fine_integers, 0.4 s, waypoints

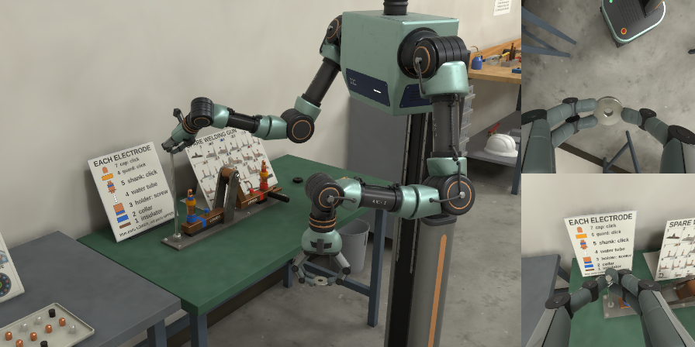R 613 -409 359, 31 -68 -67, -91 -42 0, 0, tips 0 -9 143, 12 4 147, -12 8 146. L 413 333 236, 0 0 -100, -86 51 0, 28, tips 0 25 130, 12 -21 131, -12 -20 131. Base. Camera 906 1332 940, -31 -88 -36, -94 33 -1
61321,-40897,35941,21274,-13610,9447,0,0,-885,14293,1151,390,14656,-1152,828,14595,41266,33266,23553,-15478,27316,48,2823,0,2462,12974,1152,-2128,13057,-1151,-2015,13058,0,0,0

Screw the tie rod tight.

61104,-40826,35941,20834,-14052,9355,0,0,1145,13155,1151,-1549,13401,-1152,-1471,13351,41189,33265,23605,-15480,27318,28,1336,0,945,12248,1152,-824,12442,-1151,-711,12454,-2,5,3
